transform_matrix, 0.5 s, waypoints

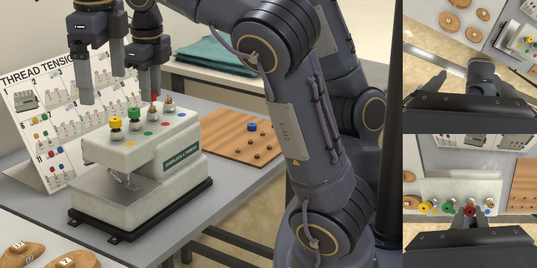R 494 -150 256, 0 0 -100, -26 -97 0, 26. L 424 223 430, 0 0 -100, 0 -100 0, 110. Base. Camera -12 1118 808, 27 -86 -43, -96 -28 -3
right matrix: 0.967 -0.257 0.002 0.494 -0.257 -0.967 0.001 -0.150 0.001 -0.001 -1.000 0.256; gripper: 0.026
left matrix: 1.000 0.000 -0.002 0.424 0.000 -1.000 -0.001 0.223 -0.002 0.001 -1.000 0.430; gripper: 0.110
base: 0.000 0.000 0.000

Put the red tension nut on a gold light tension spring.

right matrix: 0.967 -0.257 0.002 0.493 -0.257 -0.967 0.001 -0.150 0.002 -0.001 -1.000 0.250; gripper: 0.018
left matrix: 1.000 0.000 -0.001 0.424 0.000 -1.000 0.000 0.223 -0.001 0.000 -1.000 0.430
